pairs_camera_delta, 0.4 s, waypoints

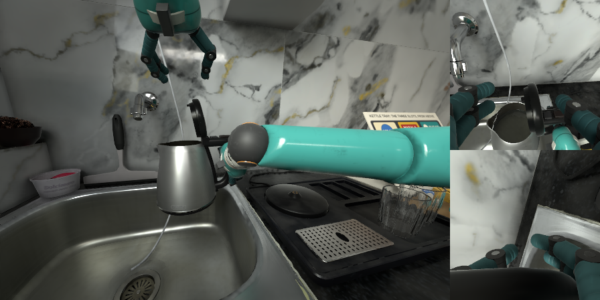R 4 53 475, -15 26 95, 41 90 -18, 21, tips 0 -17 144, 12 15 145, -12 29 147. L -88 -166 320, -6 33 94, 100 -3 8, 70, tips 0 44 146, 12 -42 147, -12 -42 147. Base. Head -13 12. Camera 244, 0 -98 -21

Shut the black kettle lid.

R: position x=-4 y=-4 z=-1 rotation rx=-0.6 ry=-6.0 rz=+2.4 grip=-17 thumb thumb_x=+0 thumb_y=+2 thumb_z=+0 index index_x=+0 index_y=-1 index_z=+0 middle middle_x=+0 middle_y=-16 middle_z=-3 | L: position x=+2 y=+3 z=+39 rotation rx=-0.1 ry=+1.9 rz=+0.4 grip=+1 thumb thumb_x=+0 thumb_y=+0 thumb_z=+0 index index_x=+0 index_y=+0 index_z=+0 middle middle_x=+0 middle_y=+0 middle_z=+0 | base forward=+0 left=+0 turn_left=+0.0
